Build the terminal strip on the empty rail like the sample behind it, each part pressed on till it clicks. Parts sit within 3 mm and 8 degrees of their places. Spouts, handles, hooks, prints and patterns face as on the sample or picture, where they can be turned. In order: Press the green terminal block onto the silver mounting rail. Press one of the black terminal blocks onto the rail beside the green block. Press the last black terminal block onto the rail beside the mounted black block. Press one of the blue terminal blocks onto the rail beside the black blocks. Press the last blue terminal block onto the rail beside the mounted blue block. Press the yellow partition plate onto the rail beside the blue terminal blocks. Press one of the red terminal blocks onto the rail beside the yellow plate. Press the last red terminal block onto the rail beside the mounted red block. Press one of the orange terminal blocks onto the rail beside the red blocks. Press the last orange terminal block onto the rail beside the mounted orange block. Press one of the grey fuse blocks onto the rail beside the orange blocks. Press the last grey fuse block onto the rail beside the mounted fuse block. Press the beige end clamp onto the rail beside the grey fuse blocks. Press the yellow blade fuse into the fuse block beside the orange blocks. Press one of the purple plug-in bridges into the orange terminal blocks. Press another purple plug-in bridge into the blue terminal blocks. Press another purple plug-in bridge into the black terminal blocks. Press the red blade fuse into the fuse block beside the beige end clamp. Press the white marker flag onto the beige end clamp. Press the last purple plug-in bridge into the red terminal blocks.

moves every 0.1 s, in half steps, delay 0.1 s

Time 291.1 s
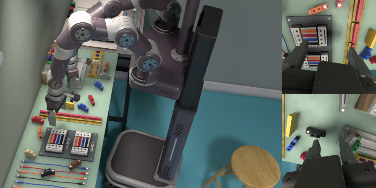C546 R445827571500600500462500593045e489718589 L438816510499600500528501596094e466695516

R498506465498546501500
R500506473500536500500
R502502486500522500500
R503500496
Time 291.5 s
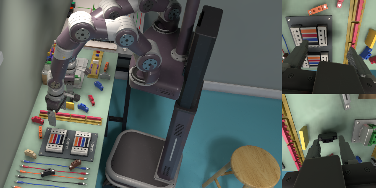C546 R444828563500600500495500600045e489722585 L438816510499600500528501596094e466695516

hold
hold
hold
R501506502
